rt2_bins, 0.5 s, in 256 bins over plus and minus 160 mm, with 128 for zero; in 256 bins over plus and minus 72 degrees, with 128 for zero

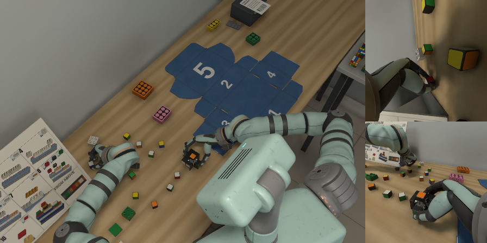R 447 -64 33, -26 62 -74, 92 40 1, 50, tips 12 8 104, 20 71 105, 5 71 105. L 609 244 14, 5 64 -77, -100 8 0, 7, tips 13 -25 105, 13 -55 105, 6 -36 62. Base. Camera -49 247 1185, 47 -26 -84, -49 -87 -1

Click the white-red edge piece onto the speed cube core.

0 122 142 136 85 110 132 146 128 128 128 128 128 128 128 128 128 120 118 149 128 128 119 255 129 121 125 130 135 125 128 128 127 128 128 128
